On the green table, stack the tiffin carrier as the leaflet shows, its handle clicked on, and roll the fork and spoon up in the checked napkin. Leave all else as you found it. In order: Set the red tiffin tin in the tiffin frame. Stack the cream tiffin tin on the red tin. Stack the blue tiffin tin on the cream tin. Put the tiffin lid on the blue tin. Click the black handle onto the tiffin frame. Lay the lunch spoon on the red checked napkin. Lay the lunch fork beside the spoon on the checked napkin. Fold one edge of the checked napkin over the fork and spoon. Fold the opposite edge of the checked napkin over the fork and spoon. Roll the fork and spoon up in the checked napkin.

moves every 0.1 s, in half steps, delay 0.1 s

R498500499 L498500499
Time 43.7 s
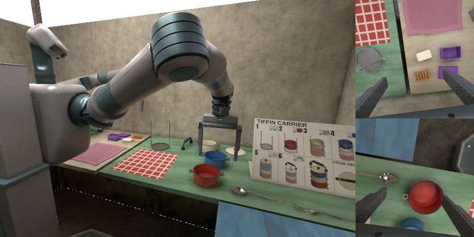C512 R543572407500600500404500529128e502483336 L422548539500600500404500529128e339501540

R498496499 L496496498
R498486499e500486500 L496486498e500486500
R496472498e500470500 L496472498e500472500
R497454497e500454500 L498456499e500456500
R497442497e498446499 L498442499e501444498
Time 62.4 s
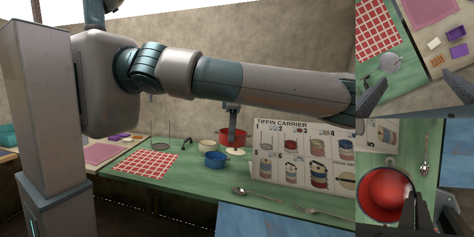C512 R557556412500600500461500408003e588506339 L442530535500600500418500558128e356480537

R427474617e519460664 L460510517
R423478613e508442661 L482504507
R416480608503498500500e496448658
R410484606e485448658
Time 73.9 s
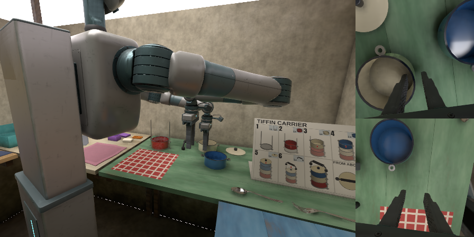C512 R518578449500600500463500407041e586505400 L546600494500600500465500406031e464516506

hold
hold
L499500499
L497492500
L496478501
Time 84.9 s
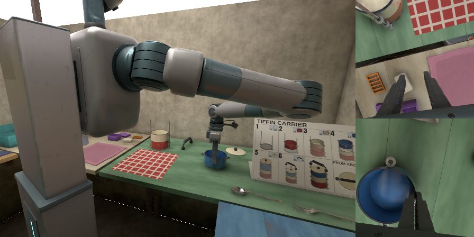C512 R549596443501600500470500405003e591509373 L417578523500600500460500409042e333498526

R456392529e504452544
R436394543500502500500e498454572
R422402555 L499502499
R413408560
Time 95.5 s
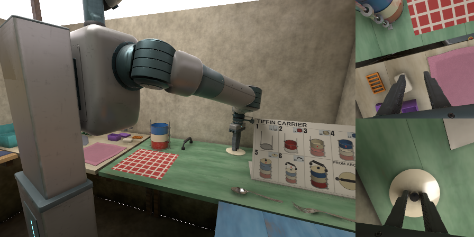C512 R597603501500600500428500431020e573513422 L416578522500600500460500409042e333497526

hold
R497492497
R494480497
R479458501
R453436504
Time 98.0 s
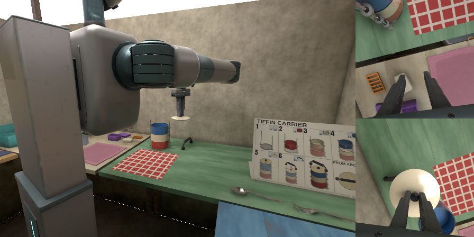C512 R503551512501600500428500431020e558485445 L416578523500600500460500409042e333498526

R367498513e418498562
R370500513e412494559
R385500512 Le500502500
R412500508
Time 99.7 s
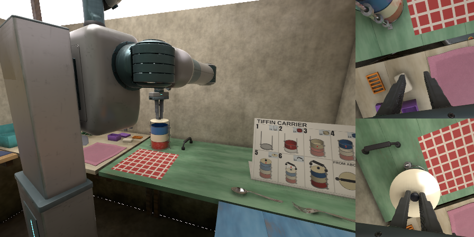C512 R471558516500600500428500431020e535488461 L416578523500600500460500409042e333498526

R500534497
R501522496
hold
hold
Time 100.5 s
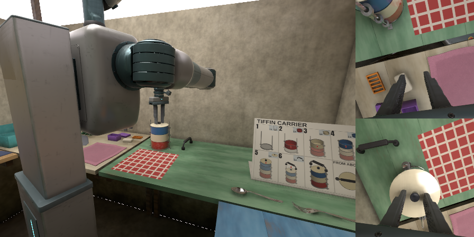C512 R471565516500600500428500431040e535492461 L416578523500600500460500409042e333498526

R500498497
R500484497
R503468497
R513446499500508500500
R527434502500518500500
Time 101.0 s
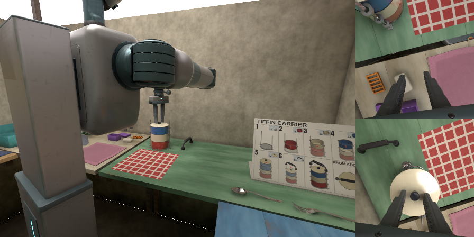C512 R471563516500600500428500431040e535491461 L416578523500600500460500409042e333498526

R549446505500532500500
R569466507500540500500
R582492509500546500500
R585506509500546500500
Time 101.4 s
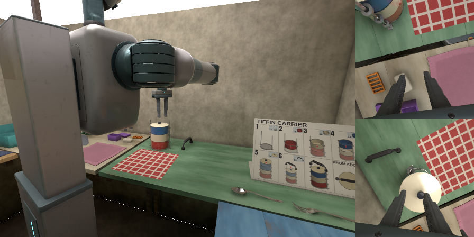C512 R478553517500600500418500442040e539486459 L416578523500600500460500409042e333498526

R585520509500548500500
R582530509500548500500e538510476
R576542509500548500500e533518476 Le500504500
R572550507501548499500
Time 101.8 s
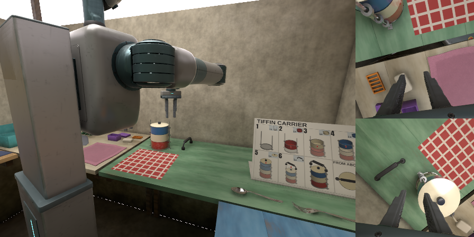C512 R490555519500600500407500463040e546488454 L416578523500600500460500409042e333498526

R566558507501548499500
R562564506501546499500
R558568505500546500500
R555570505500548500500
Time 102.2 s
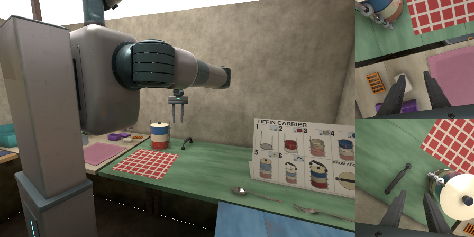C512 R503565521500600500400500494040e551493451 L416578522500600500460500409042e333498526

R552572505500548500500
R552572505501548499500
R549572505501546499500
R544568504501544499500e503534492
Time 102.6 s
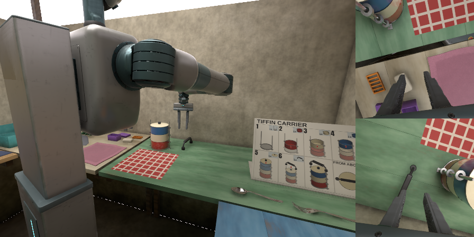C512 R512576522500600499402500521040e553500448 L416578523500600500460500409042e333498526

R533560502500534500500
R521548502500524500500
R510532499501514501500
hold
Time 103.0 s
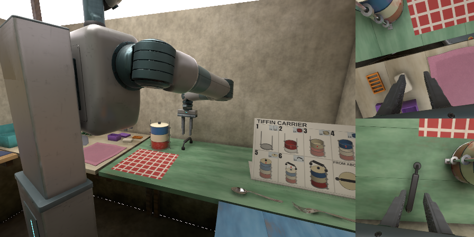C512 R518587523500600499409500542040e553506447 L416578523500600500460500409042e333498526

hold
hold
R501510499
R503522497
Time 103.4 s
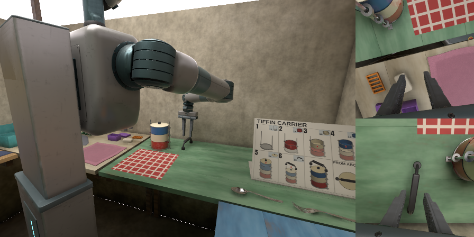C512 R519589523499600500411500545040e553507446 L416578523500600500460500409042e333498526

R503540497
R503550497500502500500
R501548499
R501538499
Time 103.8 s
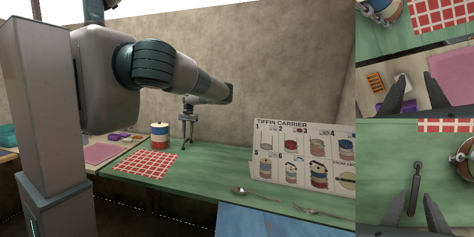C512 R519594523499600500411500545040e552510446 L416578523500600500460500409042e333498526

R500522497501500499500
R500510497
hold
hold
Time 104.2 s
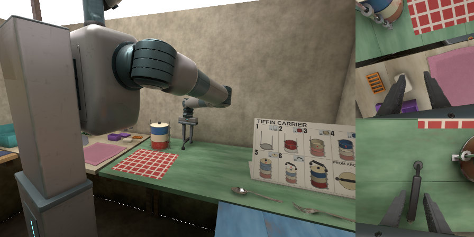C512 R519599523500600500411500545040e551513446 L416578523500600500460500409042e333498526

hold
hold
hold
R503500497
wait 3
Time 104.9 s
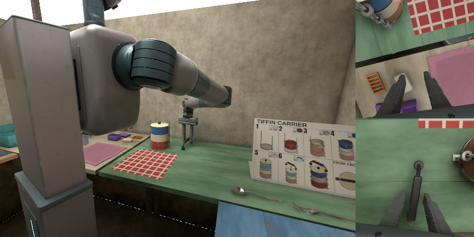C512 R519599523500600500411500545040e552513446 L416578523500600500460500409042e333498526

hold
R500500497500500500460
hold
hold
hold
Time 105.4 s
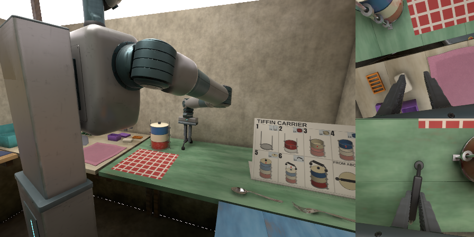C512 R520599523500600500411500545017e552513446 L416578523500600500460500409042e333498526

R499492499500498500500
R497476500500496500500
R489460503500486500500
R477448506500472500500e496464513
R466444508500460500500
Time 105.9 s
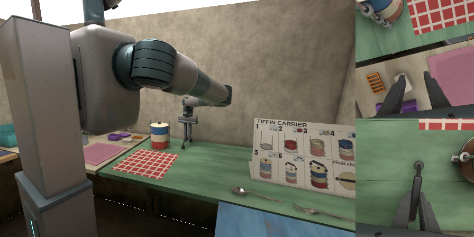C512 R519597523500600500410500544017e552511447 L416578523500600500460500409042e333498526

R458444511500454500500
R455446511500452500500
R453448512500450500500
R453448512500450500500
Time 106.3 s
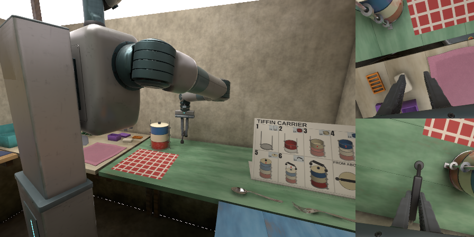C512 R513586525500600500402500520017e550505450 L416578523500600500460500409042e333498526

R452450514500450500500
R452450514500450500500
R452448514500450500500
R453450512500450500500e469466525
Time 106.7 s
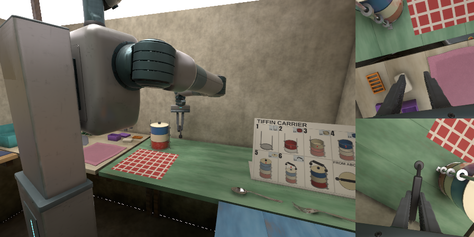C512 R506579527500600500400500494017e545500454 L416578523500600500460500409042e333498526

R453448512500450500500e469466522
R452448514500450500500e467464521
R450450512500450500500
R452450514500450500500
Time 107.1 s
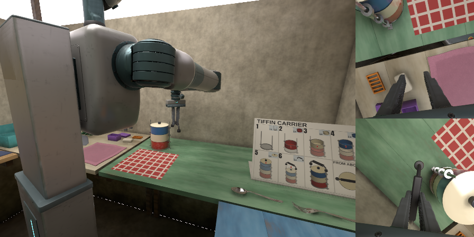C512 R498570530500600500406500465017e540495458 L416578523500600500460500409042e333498526

R453450512500450500500
R453448512501448501500
R453448512501450501500
R452448514500450500500
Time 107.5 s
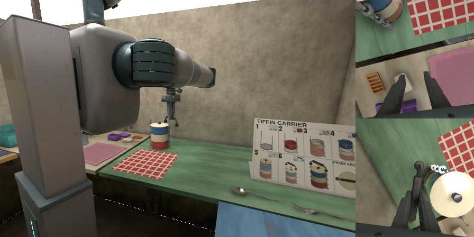C512 R489561533500600500423500437017e534490461 L416578523500600500460500409042e333498526

R452450514500450500500
R453450512500450500500
R453452512500450500500
R459456510500456500500
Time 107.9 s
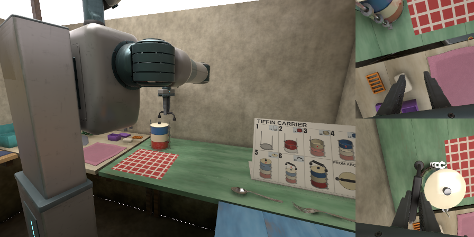C512 R481552536500600500444500417017e527485465 L416578523500600500460500409042e333498526

R467466507500466500500e467474510
R482478504503480500500
R492490500501490501500
hold
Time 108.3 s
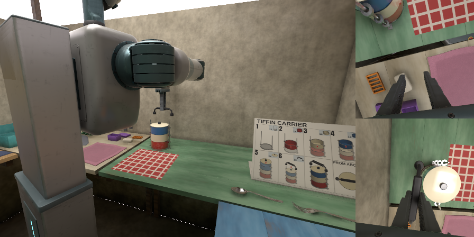C512 R475546537500600500463500407017e521481467 L416578523500600500460500409042e333498526

hold
R500500497
hold
R500500494
R497500480
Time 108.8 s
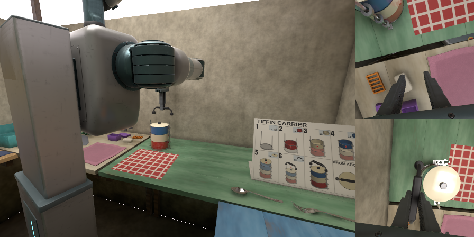C512 R474545538500600500465500406017e521481467 L416578523500600500460500409042e333498526

R496502459
R492504429
R489504407500498500500
R488506397
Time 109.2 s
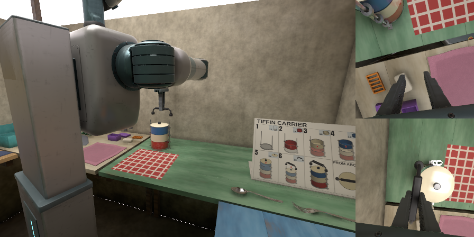C512 R473546531500600501465501406017e526481465 L416578523500600500460500409042e333498526

R489508404
R492518432
R496528462e517510492
R499534484
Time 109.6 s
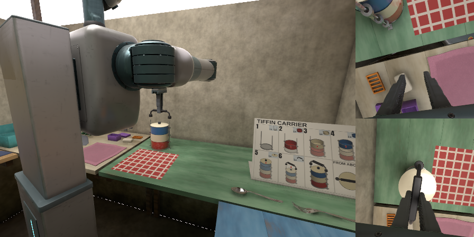C512 R472547517500600501466501406017e535482461 L416578522500600500460500409042e333498526

R500536494
R500536497
R500538497
R500538497
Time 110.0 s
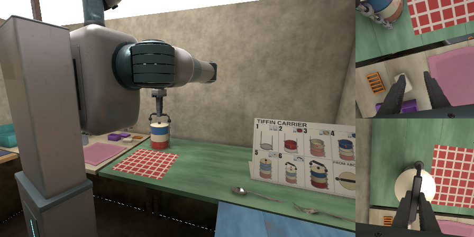C512 R472552516500600500466500406017e536485460 L416578523500600500460500409042e333498526

R500534497
R500536497
R500534497
R500524497
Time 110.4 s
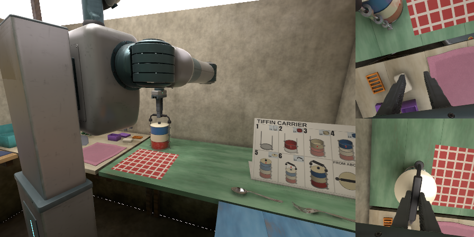C512 R472554516500600501466501406017e536486461 L416578522500600500460500409042e333498526

R500510497
R499498496
R499488496
R499486496
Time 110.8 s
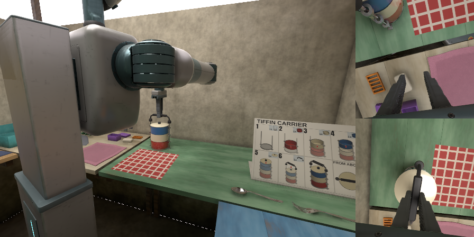C512 R472554516500600500466500406017e536486460 L416578523500600500460500409042e333498526

hold
R500488497
hold
hold
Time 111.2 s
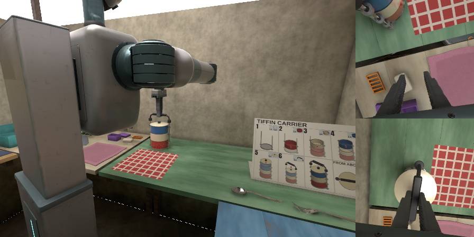C512 R471553516500600500466500406017e536486460 L416578523500600500460500409042e333498526

hold
hold
R506484497
R513478499
R527488502
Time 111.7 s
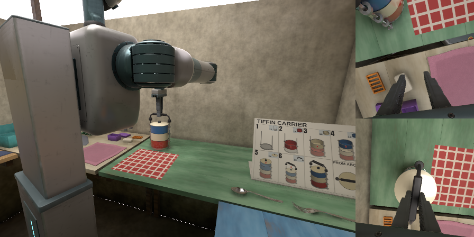C512 R472552516500600500466500406017e536485460 L416578523500600500460500409042e333498526

R537508503
R530516502
R517518500
hold
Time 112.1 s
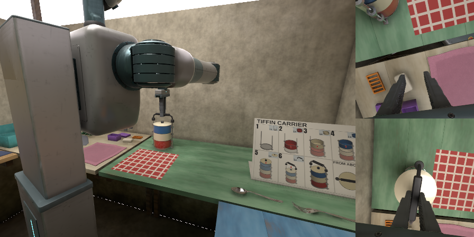C512 R477553517500600500466500406017e539486459 L416578523500600500460500409042e333498526

R501504496
hold
hold
R500502497500500500525
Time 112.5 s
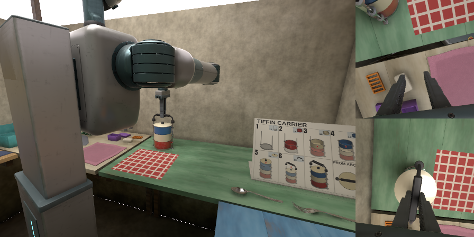C512 R477554517500600500466500406017e539487459 L416578523500600500460500409042e333498526

hold
hold
hold
R501500496
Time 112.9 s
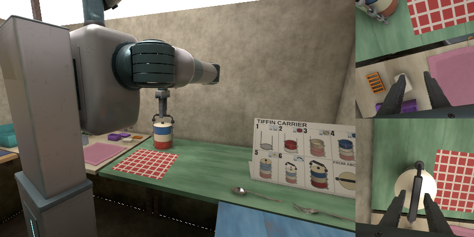C512 R477554517500600500466500406042e539487459 L416578523500600500460500409042e333498526

R501490496
R501474496
R500444497e496460501
R500418497 Le501496501
R501400499
